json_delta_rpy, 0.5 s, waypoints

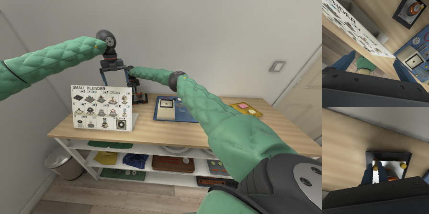R 1078 -195 65, 0 0 -100, -1 -100 0, 15. L 798 -56 320, 0 0 -100, 0 -100 0, 110. Base. Camera 147 -38 596, 71 -34 -62, -42 -91 0

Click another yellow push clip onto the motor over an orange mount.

{"right": {"position": {"x": 0.5, "y": 0.2, "z": -16.1}, "grip": 0.09}, "left": {"position": {"x": -0.2, "y": -0.4, "z": 0.2}, "rotation": {"roll": 0.0, "pitch": -0.1, "yaw": 0.0}}, "base": {"forward": -0.1, "left": 0.0, "turn_left": 0.0}}
